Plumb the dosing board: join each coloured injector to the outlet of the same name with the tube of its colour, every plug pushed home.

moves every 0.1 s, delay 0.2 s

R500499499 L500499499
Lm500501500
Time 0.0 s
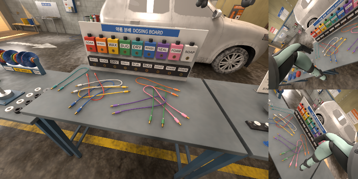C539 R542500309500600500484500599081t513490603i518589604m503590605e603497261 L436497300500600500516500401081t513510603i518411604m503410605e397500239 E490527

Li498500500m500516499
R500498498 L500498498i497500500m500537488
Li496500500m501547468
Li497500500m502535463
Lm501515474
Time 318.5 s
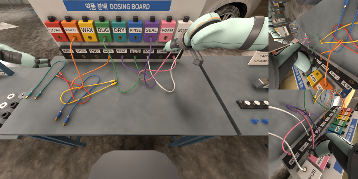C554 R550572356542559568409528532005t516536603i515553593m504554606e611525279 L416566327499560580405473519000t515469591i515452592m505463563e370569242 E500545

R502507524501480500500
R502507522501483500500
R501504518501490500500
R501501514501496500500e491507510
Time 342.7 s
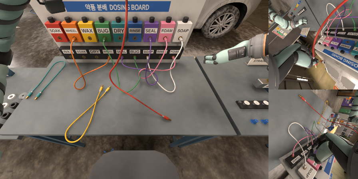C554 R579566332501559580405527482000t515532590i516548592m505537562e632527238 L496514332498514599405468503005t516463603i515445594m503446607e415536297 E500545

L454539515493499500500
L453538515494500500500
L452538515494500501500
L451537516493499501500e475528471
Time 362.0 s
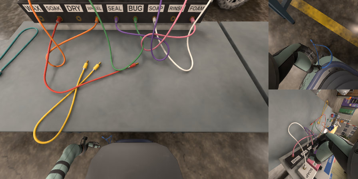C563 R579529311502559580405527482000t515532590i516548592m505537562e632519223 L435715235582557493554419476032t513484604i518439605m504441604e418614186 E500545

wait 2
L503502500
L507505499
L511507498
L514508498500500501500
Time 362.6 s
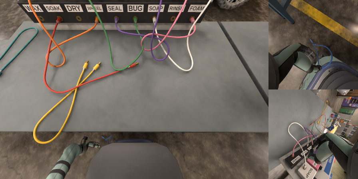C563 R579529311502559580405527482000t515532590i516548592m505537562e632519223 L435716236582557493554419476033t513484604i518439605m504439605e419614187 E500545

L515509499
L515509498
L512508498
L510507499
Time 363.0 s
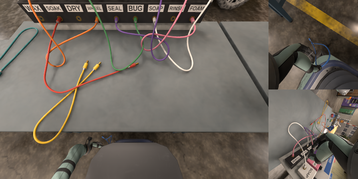C563 R579529311502559580405527482000t515532590i516548592m505537562e632519223 L441720235581558493555420476033t513484604i518439605m504439605e423616188 E500545

L507505499
L505502499
L503500499
hold
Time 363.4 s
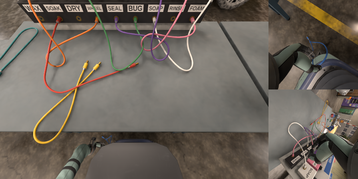C563 R579529311502559580405527482000t515532590i516548592m505537562e632519223 L446723234581558493555420476033t513484604i518439605m504439605e426618191 E500545

hold
L500499500
hold
L502501500
L504502499
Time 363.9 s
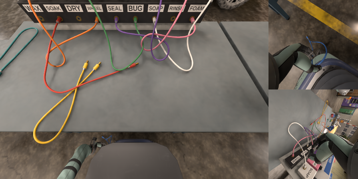C563 R579529311502559580405527482000t515532590i516548592m505537562e632519223 L447724234581558493555420476033t513484604i518439605m504439605e426618191 E500545

L506503499
L508504499e502502505
L509504499501499500500e500502506
L508504499e500502506
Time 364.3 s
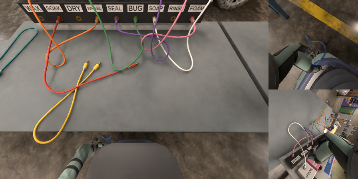C563 R579529311502559580405527482000t515532590i516548592m505537562e632519223 L449725234581558493555420476033t513484604i518439605m504439605e427619192 E500545

L507504499500500500500
L506503498
L504501500
hold
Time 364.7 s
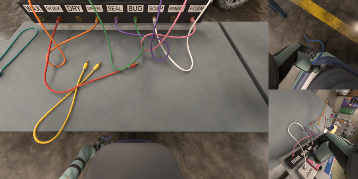C563 R579529311502559580405527482000t515532590i516548592m505537562e632519223 L452728234581558494555420476033t513484604i518439605m504439605e428619194 E500545

hold
hold
L501499499501499504500
L503498498501499507500
L504498499502499508500
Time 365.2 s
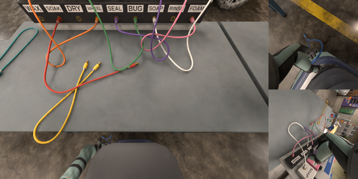C563 R579529311502559580405527482000t515532590i516548592m505537562e632519223 L453728234581558494555420476033t513484604i518439605m504439605e429620194 E500545

L503499499502499509500
L503499499502498509500
L503498499502498508500
L502498499501499505500
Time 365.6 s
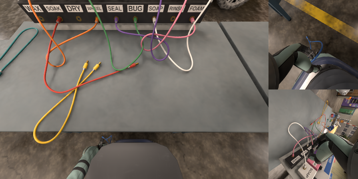C563 R579529311502559580405527482000t515532590i516548592m505537562e632519223 L454728234574567496565428476033t513484604i518439605m504439605e434619190 E500545

hold
hold
hold
Lt499493501i501504501m499504501
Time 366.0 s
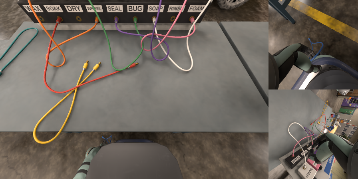C563 R579529311502559580405527482000t515532590i516548592m505537562e631519223 L455728233568573499571433476033t513484604i518439605m504439605e440619188 E500545

Lt499488499i501508498m500508497
Lt500486498i501508498m500508497
Lt502485497i500508498m500508497
Lt502487497i499508497m500508496
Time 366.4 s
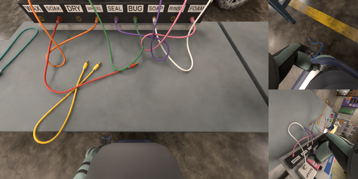C563 R579529311502559580405527482000t515532590i516548592m505537562e632519223 L455728233568573499571433476019t512476604i519445604m503445604e440619187 E500545

Lt502489497i499508497m500508496
Lt502490497i499508497m501507496
Lt501490497i499508497m501507496
Lt502490496i499507496m501507495
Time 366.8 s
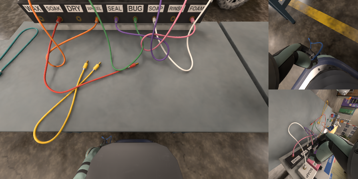C563 R579529311502559580405527482000t515532590i516548592m505537562e632519223 L455728233568573499571433476000t514463601i518453601m503453600e440619188 E500545

Lt502490496i499508496m500507495
Lm500507495
Lm500506495
Lm501506495
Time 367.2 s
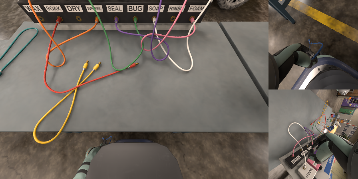C563 R579529311502559580405527482000t515532590i516548592m505537562e632519223 L455728233568573499571433476000t514461602i518455601m504459596e440619188 E500545

Lm501506495
Lm501506495
hold
L498498500
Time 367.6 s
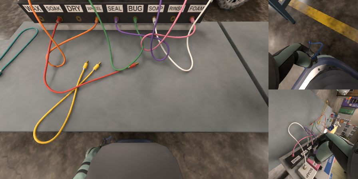C563 R579529311502559580405527482000t515532590i516548592m505537562e632519223 L455728233568573499571433476000t514461602i518455601m504462593e440619188 E500545

L492494500m500506496e489498496
L486488500e479496492
L480483501m500506496e475493488
L477479500500500500500m500505496e477491486
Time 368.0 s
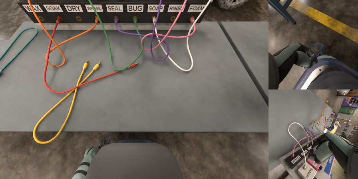C563 R579529311502559580405527482000t515532590i516548592m505537562e632519223 L453727233568573499571434476000t514461602i518455601m504463593e438618187 E500545

L477476500e480489485
L477475499
L477475498
L478474498
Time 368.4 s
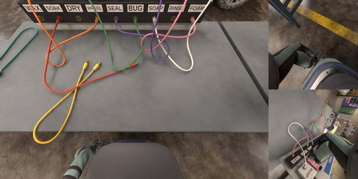C563 R579529311502559580405527482000t515532590i516548592m505537562e632519223 L443717234568573499571434476000t514461602i518455601m504465592e428614180 E500545

L478473498
L478473498
L478473497
L478474497
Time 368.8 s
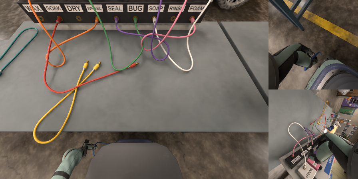C563 R579529311502559580405527482000t515532590i516548592m505537562e632519223 L433706233568573499571434476000t513461602i518455601m504466591e421608174 E500545

L479474497
L479473496
L479473496
L479474496
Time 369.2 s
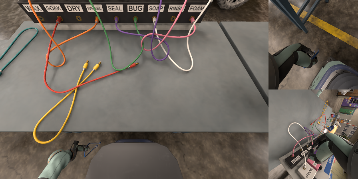C563 R579529311502559580405527482000t515532590i516548592m505537562e632519223 L424694232568573499571434476000t513461602i518455601m504466591e413601169 E500545

L479474495
L479473495
L479473496
L479473496
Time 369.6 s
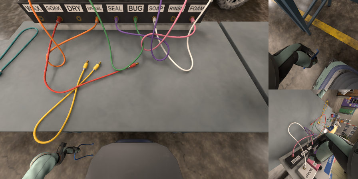C563 R579529311502559580405527482000t515532590i516548592m505537562e632519223 L414683230568573499571434476000t513461602i518455601m504466591e406593165 E500545

L479473496
L479474495
L479474495
L480474496
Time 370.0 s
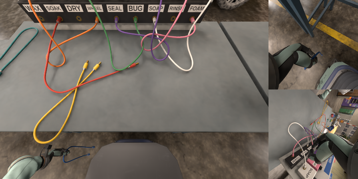C563 R579529311502559580405527482000t515532590i516548592m505537562e632519223 L405671228568573499571434476000t513461602i518455601m504466591e398582162 E500545

L482477496
L485481497
L489486498
L493491498
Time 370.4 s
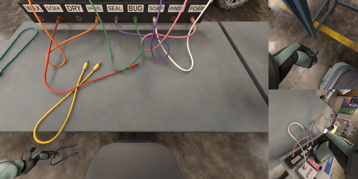C563 R579529311502559580405527482000t515532590i516548592m505537562e632519223 L397661227568573499571434476000t513461602i518455601m504466591e392571161 E500545

L497495498
hold
hold
hold
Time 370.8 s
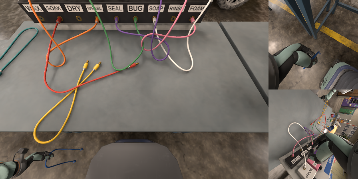C563 R579529311502559580405527482000t515532590i516548592m505537562e632519223 L394658226568573499571434476000t513461602i518455601m504466591e390567161 E500545

hold
hold
hold
R500500499 L500498500
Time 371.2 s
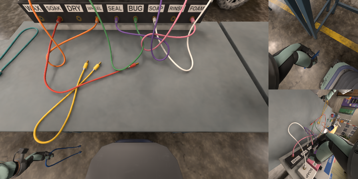C563 R579529311502559580405527482000t515532590i516548592m505537562e632519223 L394658226568573499571434476000t513461602i518455601m504466591e390567161 E500545

Re500496500 L500495500e494492503
Re500491498 L500491500501500500500e490485504
R500499499e500486497 L500488499e491484504
Re500484497 L500486499e492484503
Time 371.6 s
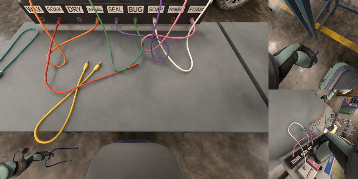C563 R579530312502559580405527482000t515532590i516548592m505537562e632520223 L394658227568573499571434476000t513461602i518455601m504466591e389567162 E500545

Re500481496 L500484499e492482503
Re500479496 L500482499e491480503
Re500477496 L500480499e492479502
Re500477497 L499479500e493479502
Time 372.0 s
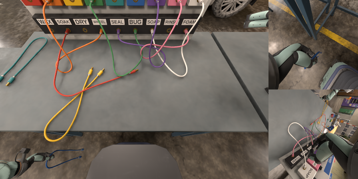C561 R579540318502559580405527482000t515532590i516548592m505537562e632523226 L394661233568573499571434475000t513461602i518455601m504466591e386568169 E500545

Re500477498 L500479500e493479502
Re500478499 L500479499e493479502
R500499499e500479500 L500480499e493479502
Re500481500 L500481499e494480502
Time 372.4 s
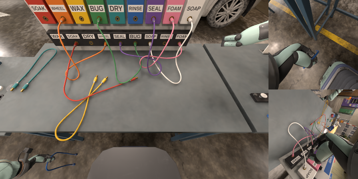C557 R579552325501559580405527482000t515532590i516548592m505537562e632525231 L394665240568573499571434475000t513461602i518455601m504466591e382571176 E500545

Re500483500 L500482499e494481502
R500498499e500485501 L500485499e495484503
Re500488501 L500487499e495486504
R501498498e500491500 L500490499e495488504
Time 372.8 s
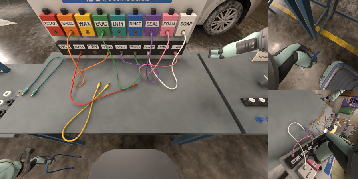C555 R579562330501559580405527482000t515532590i516548592m505537562e632526236 L394667245568573499571434475000t513461602i518455601m504466591e380572182 E500545

Re500495500 L500493500e496491504
L500496499499500500500e496494505
R500497499 L500498499e498498503
Le499499501
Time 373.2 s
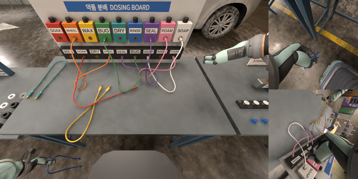C554 R579567332502560580405527482000t515532590i516548592m505537562e632527239 L394669247568573499571434475000t513461602i518455601m504466591e378571187 E500545

hold
hold
hold
hold
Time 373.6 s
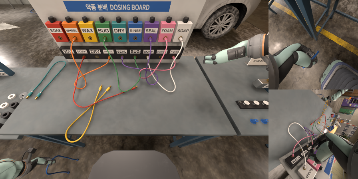C554 R579566332502560580405527482000t515532590i516548592m505537562e632527239 L394669247568573498571433476000t513461602i518455601m504466591e377571187 E500545

hold
hold
hold
hold
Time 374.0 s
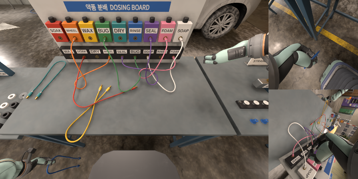C554 R579566332502559580405527482000t515532590i516548592m505537562e632527239 L394669247568573498571433476000t513461602i518455601m504466591e377571187 E500545

hold
hold
hold
hold
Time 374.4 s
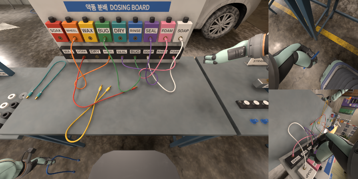C554 R579566332502560580405527482000t515532590i516548592m505537562e632527239 L394669247568573498571433476000t513461602i518455601m504466591e377571187 E500545

hold
hold
hold
hold
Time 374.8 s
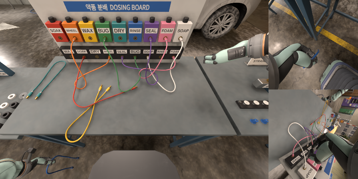C554 R579566332502560580405527482000t515532590i516548592m505537562e632527239 L394669247568573498571433476000t513461602i518455601m504466591e377571187 E500545

hold
hold
hold
hold
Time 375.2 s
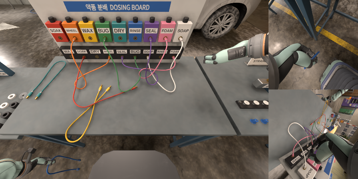C554 R579566332502559580405527482000t515532590i516548592m505537562e632527239 L394669247568573498571433476000t513461602i518455601m504466591e377571187 E500545

hold
hold
hold
hold
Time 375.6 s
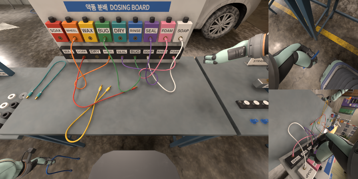C554 R579566332502559580405527482000t515532590i516548592m505537562e632527239 L394669247568573498571433476000t513461602i518455601m504466591e377571187 E500545

hold
hold
hold
hold
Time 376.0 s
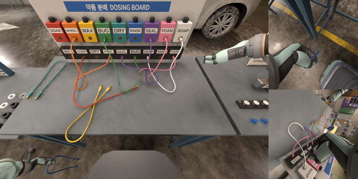C554 R579566332502560580405527482000t515532590i516548592m505537562e632527239 L394669247568573498571433476000t513461602i518455601m504466591e377571187 E500545

hold
hold
hold
hold
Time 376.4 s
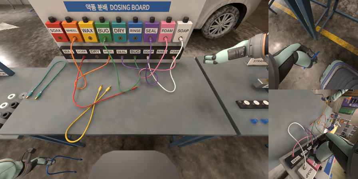C554 R579566332502559580405527482000t515532590i516548592m505537562e632527239 L394669247568573498571433476000t513461602i518455601m504466591e377571187 E500545

hold
hold
hold
hold
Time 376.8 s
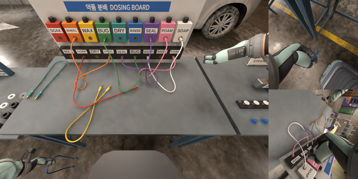C554 R579566332502560580405527482000t515532590i516548592m505537562e632527239 L394669247568573498571433476000t513461602i518455601m504466591e377571187 E500545

hold
hold
hold
hold
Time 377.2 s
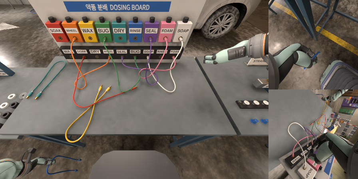C554 R579566332502559580405527482000t515532590i516548592m505537562e632527239 L394669247568573498571433476000t513461602i518455601m504466591e377571187 E500545

hold
hold
hold
hold
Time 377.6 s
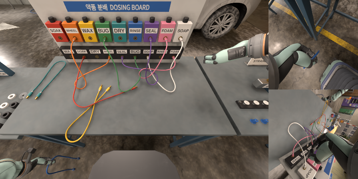C554 R579566332502559580405527482000t515532590i516548592m505537562e632527239 L394669247568573498571433476000t513461602i518455601m504466591e377571187 E500545

hold
hold
hold
hold
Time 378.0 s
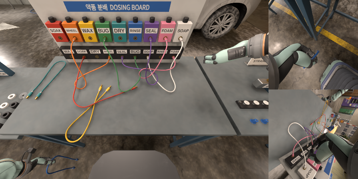C554 R579566332502560580405527482000t515532590i516548592m505537562e632527239 L394669247568573498571433476000t513461602i518455601m504466591e377571187 E500545

hold
hold
hold
hold
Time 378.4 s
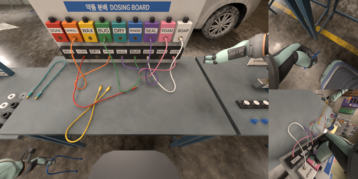C554 R579566332502559580405527482000t515532590i516548592m505537562e632527239 L394669247568573498571433476000t513461602i518455601m504466591e377571187 E500545

hold
hold
hold
hold
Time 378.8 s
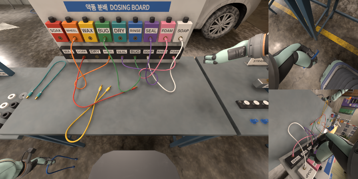C554 R579566332502559580405527482000t515532590i516548592m505537562e632527239 L394669247568573498571433476000t513461602i518455601m504466591e377571187 E500545

hold
hold
hold
hold
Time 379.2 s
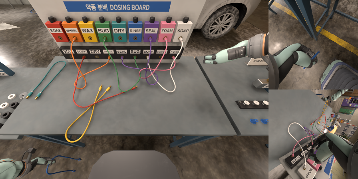C554 R579566332502559580405527482000t515532590i516548592m505537562e632527239 L394669247568573498571433476000t513461602i518455601m504466591e377571187 E500545

hold
hold
hold
hold
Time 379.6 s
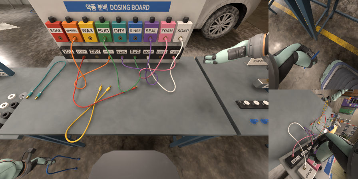C554 R579566332502559580405527482000t515532590i516548592m505537562e632527239 L394669247568573498571433476000t513461602i518455601m504466591e377571187 E500545

hold
hold
hold
hold
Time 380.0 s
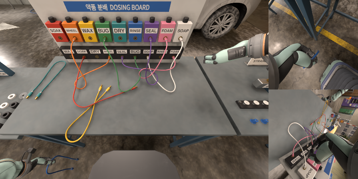C554 R579566332502559580405527482000t515532590i516548592m505537562e632527239 L394669247568573498571433476000t513461602i518455601m504466591e377571187 E500545

hold
hold
hold
hold
